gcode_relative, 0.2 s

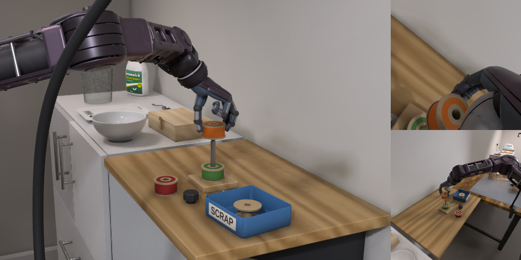R 601 -100 133, -1 2 -100, 100 4 -1, 45, tips 13 10 105, 20 67 105, 6 68 105, -9 35 47, -18 35 43. Base. Camera 227 -1186 439, 28 92 -26, 96 -29 0

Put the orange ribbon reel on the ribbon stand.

G91 G1 X0.1 Y-0.5 Z-4.1 A0.0 B0.0 C0.0 S30.0
